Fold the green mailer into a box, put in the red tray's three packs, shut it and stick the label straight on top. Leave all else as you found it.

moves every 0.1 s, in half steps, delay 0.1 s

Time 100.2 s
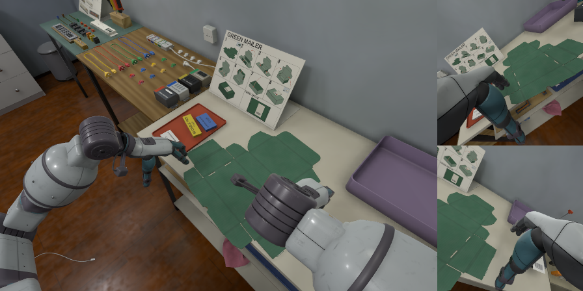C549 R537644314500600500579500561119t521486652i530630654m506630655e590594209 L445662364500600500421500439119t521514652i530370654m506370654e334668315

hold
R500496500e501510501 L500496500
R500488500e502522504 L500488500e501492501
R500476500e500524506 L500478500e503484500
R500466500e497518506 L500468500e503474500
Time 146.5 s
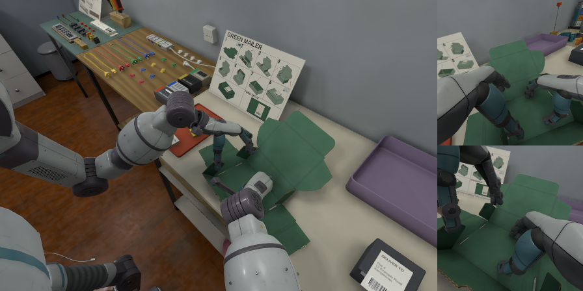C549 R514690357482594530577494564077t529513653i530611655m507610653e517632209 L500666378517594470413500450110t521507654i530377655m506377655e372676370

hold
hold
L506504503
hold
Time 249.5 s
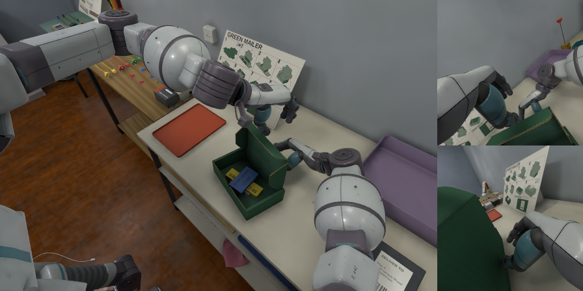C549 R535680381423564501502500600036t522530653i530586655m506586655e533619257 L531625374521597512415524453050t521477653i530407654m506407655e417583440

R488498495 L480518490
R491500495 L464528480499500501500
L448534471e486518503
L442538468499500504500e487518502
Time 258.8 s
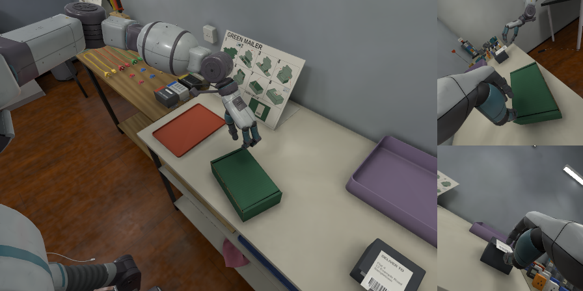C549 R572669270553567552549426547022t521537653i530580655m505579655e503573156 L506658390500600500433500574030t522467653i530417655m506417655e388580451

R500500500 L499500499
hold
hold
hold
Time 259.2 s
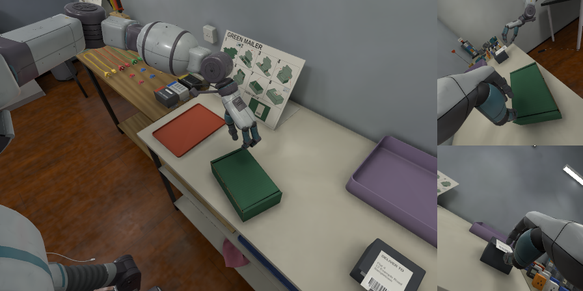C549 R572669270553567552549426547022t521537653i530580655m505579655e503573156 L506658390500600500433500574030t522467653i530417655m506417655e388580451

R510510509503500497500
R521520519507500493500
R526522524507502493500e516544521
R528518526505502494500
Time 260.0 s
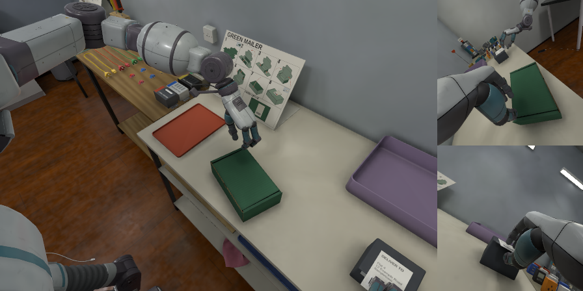C549 R581675278556562555545422543022t521537653i530580655m505579655e507585162 L506658390500600500433500574030t522467653i530417655m506417655e388580451

hold
R500500500t500501500i500498500m500497500
Rt500505500i500495500m500494500
Ri500495500
Rt500505500i500495500m500494500
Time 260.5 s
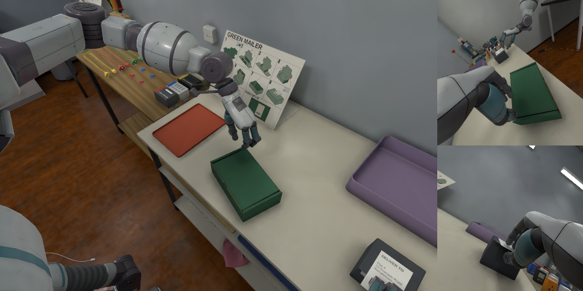C549 R581675278556562555545422543016t521540653i530577655m505575655e507586162 L506658390500600500433500574030t522467653i530417655m506417655e388580451

Rt500504500i500494500m500494500
Rt500504500i500494500m500499499
Rt500504500i500494500
Rt500499500
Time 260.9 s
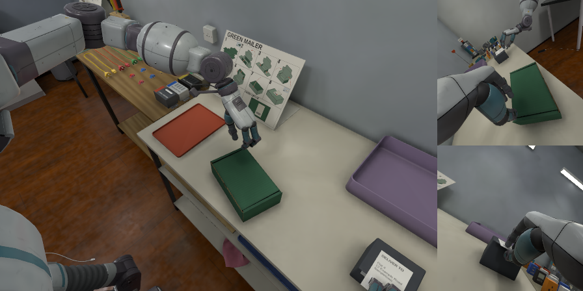C549 R581675278557562555545421543007t521544653i530571655m505573655e507586162 L506658390500600500433500574030t522467653i530417655m506417655e388580451

Rt500503499i500497498m501496499
Rt501506497i500495497m501495499
Rt501506498
Ri500497499
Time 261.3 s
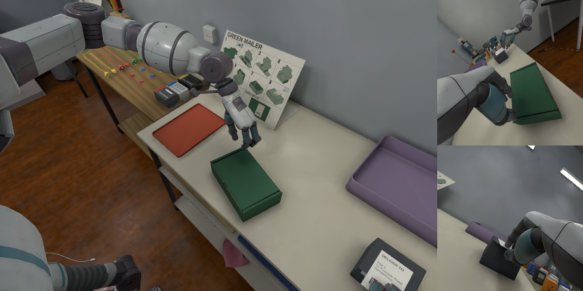C549 R581675278557562555545421543004t522545653i530569654m506572654e507586162 L506658390500600500433500574030t522467653i530417655m506417655e388580451

hold
Rt500505499i500496499m500495499
hold
Rt500507498i500495498m500495498
Rm500495498
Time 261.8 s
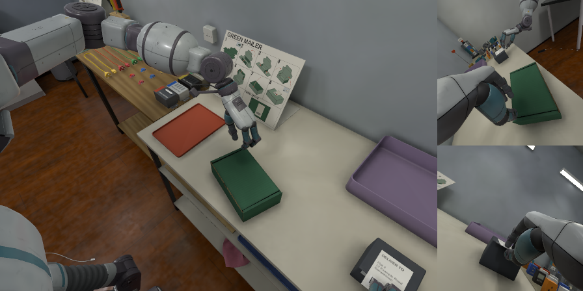C549 R581675278557561555544421542004t522546653i530569654m506571655e507586162 L506658390500600500433500574030t522467653i530417655m506417655e388580451

R500504500t501507498
R496500496m500494498
R491496492
R488492489m500494497
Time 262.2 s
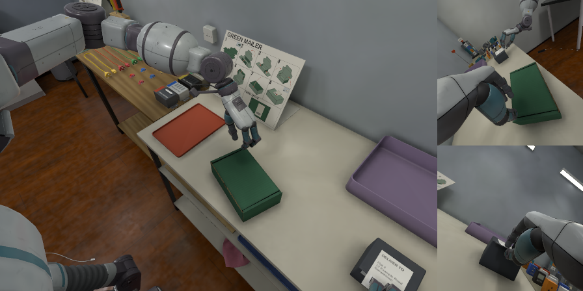C549 R581674278557561555544421542002t522548652i530569654m506571655e507585162 L506658390500600500433500574030t522467653i530417655m506417655e388580451

R481484482t501504498i499494498
R463450466
R450416451
R441404443m500499500
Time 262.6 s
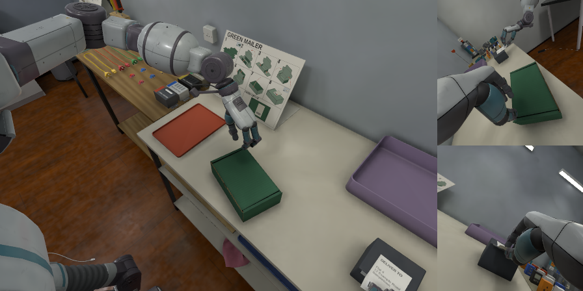C549 R577669274557562554545422543000t522549651i530566653m506566653e505578158 L506658390500600500433500574030t522467653i530417655m506417655e388580451

R435412446500502500500i500498500
R426424468500506500500
R418440498499508501500
R426468548499508501500i500497499
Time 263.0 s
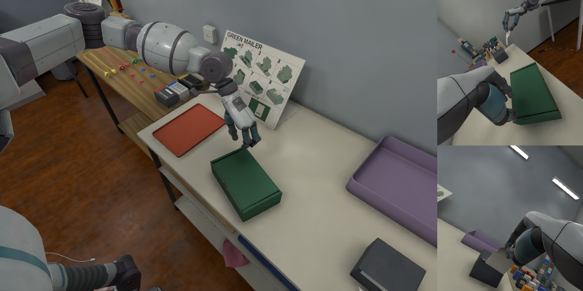C549 R563650264558562553546422542000t522549651i530566654m506566653e497555151 L506658390500600500433500574030t522467653i530417655m506417655e388580451

R436492593500508500500t500504500
R442504613501508501500t500502500i500498499
R444506614501506501500t500503499
R442506613500506500500t500504499i500497499
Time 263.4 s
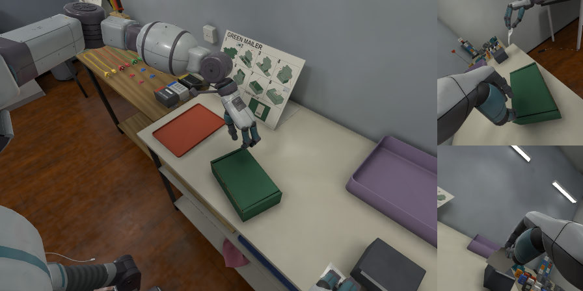C549 R547646280561563548550422539000t522549652i530566654m506566653e500563153 L506658390500600500433500574030t522467653i530417655m506417655e388580451

R441504611500508500500t500501500i500499500e541632556
R441504611500508500500e540636572
R442506613500506500500e535640586
R442508613499506501500i500498499e527642598 Le501494501
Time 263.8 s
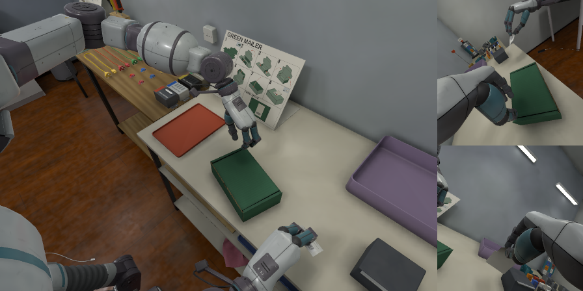C549 R535648304563563545552423536000t521549652i530566654m506566653e508592165 L506658390500600500433500574030t522467653i530417655m506417655e388580451

R441506611499506501500e519640612
R441502611500506500500t500502499e511632624
R441506611500508500500e501626634
R442506613500508500500e492616642
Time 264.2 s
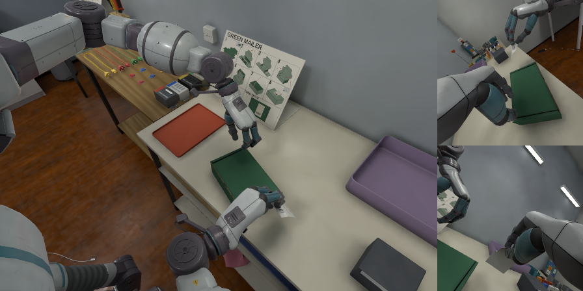C549 R522650329565564541555423534000t521549652i530566654m506566653e513623190 L506658390500600500433500574030t522467653i530417655m506417655e389579451

R442506613500506500500e482602644
R442506610500506500500t501503500e475590645
R446504603500506500500e472572637 L500498500
R466504564500504500500
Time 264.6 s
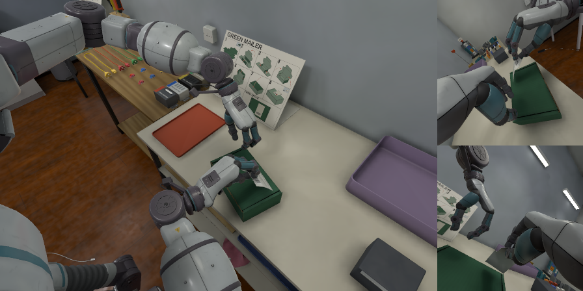C549 R509651353567564537557424531000t521549652i530566653m506566653e509646221 L506658390500600500433500574030t522467653i530417655m506417655e389579451

Rt501504499i500497500m500498500
R500502497t501505498i500496499
Rt500502499i500498499m500499500
Rt500503499i500497499m500499500
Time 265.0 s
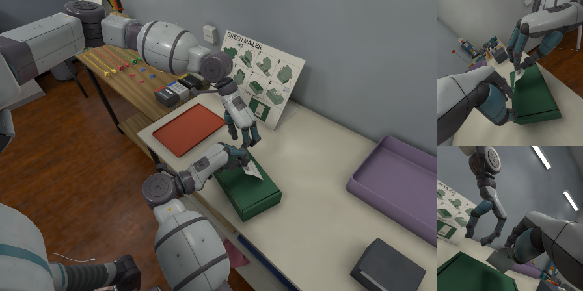C549 R505651361568564535557424530000t521549652i530566654m506565653e506651232 L506658390500600500433500574030t522467653i530417655m506417655e389579451

hold
R502506504
R505518507500502500500
R503526506t501504499
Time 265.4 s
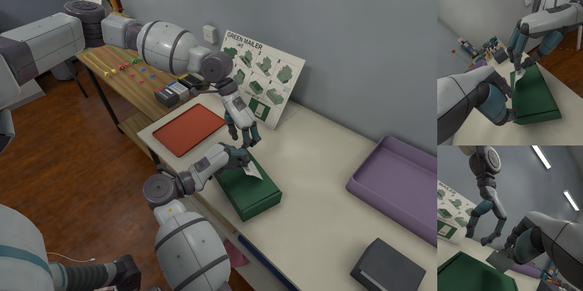C549 R505652362568564536557424530000t521549652i530565654m506565654e506651232 L506658390500600500433500574030t522467653i530417655m506417655e389579451

R494528500
R487526496e491506498
R483524492e491506498
R486518492m500498499e491506498
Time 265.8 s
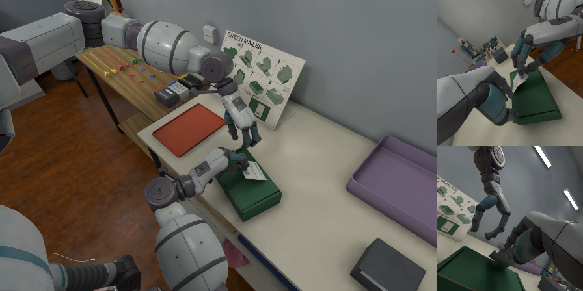C549 R504658362568564535557424529000t521549652i530565654m506565654e504653232 L506658390500600500433500574030t522467653i530417655m506417655e389579451

R491508495e494504500
Re499500501
hold
hold
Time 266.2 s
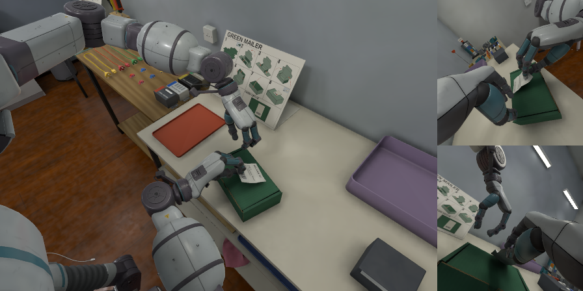C549 R502660361568564535557423529000t521549652i530565654m505565653e503654232 L506658390500600500433500574030t522467653i530417655m506417655e389579451

R494514495
R488526492499498501500
R487532491500496500500
R490532491
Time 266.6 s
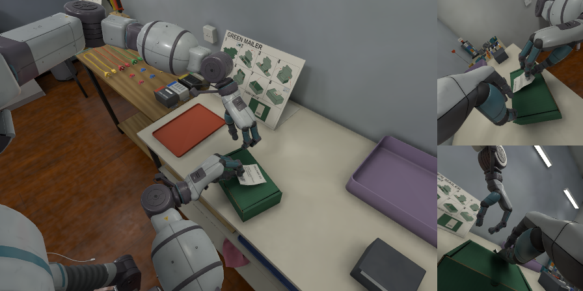C549 R501663360567565535558424530000t521549652i530565654m505565653e502655230 L506658390500600500433500574030t522467653i530417655m506417655e389579451

R490534493500498500500e495502490
R491530498e496500496
R496518499e496502499
hold
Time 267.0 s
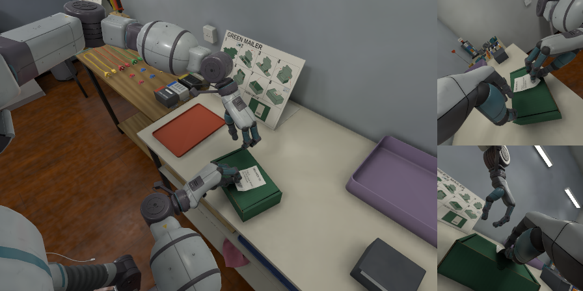C549 R499670358567564537557424531000t521549652i530565654m505565653e500655228 L506658390500600500433500574030t522467653i530417655m506417655e389579451

R500502500t502504499
hold
hold
R503500497500494500500
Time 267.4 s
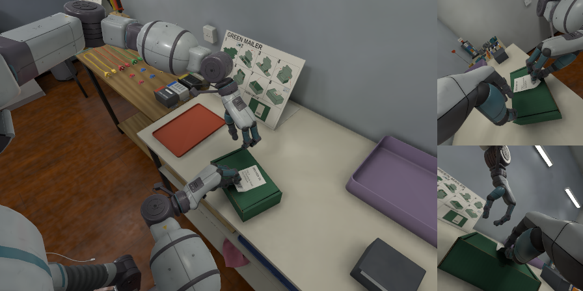C549 R498671358567565537557424531000t521549652i530565654m505565653e500655228 L506658390500600500433500574030t522467653i530417655m506417655e389579451

R504500496500488500500
R507500493500486500500
R507500493500486500500
R504500496500490500500
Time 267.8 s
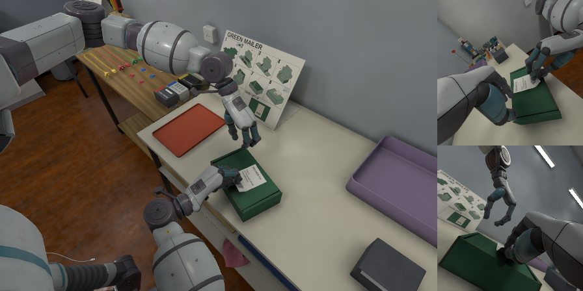C549 R499671358564565541554424535000t521549652i530565654m505565653e503652223 L506658390500600500433500574030t522467653i530417655m506417655e389579451

hold
hold
hold
L517510464500512500500
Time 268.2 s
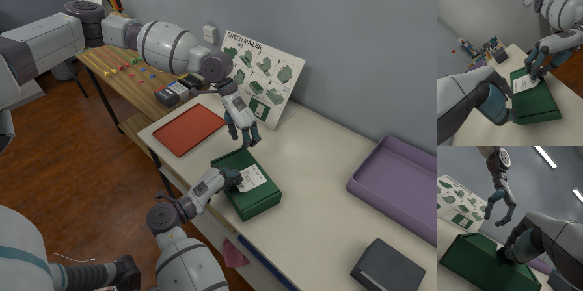C549 R500671357563565544553424537000t521549652i530565654m505565653e504650221 L506658390500600500433500574030t522467653i530417655m506417655e389579451

L532522426500524500500
L540528412501526501500e585522472
L539530416500524500500e582520470
R500500500 L530544429500520500500e567528469
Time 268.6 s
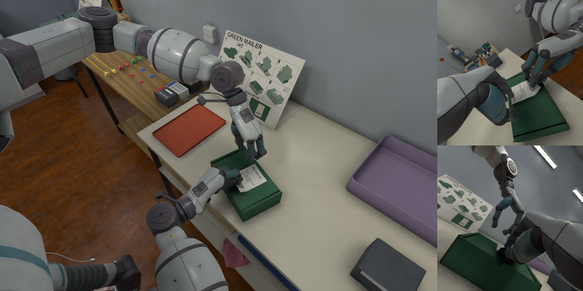C549 R500671357563565544553424537000t521549652i530565654m505564653e504650221 L512662377500600500444500583030t522467653i530417655m506417655e400583447

L521560448500514500500e550538472
L512552473e528532482
L502536491e507520493
L500514500
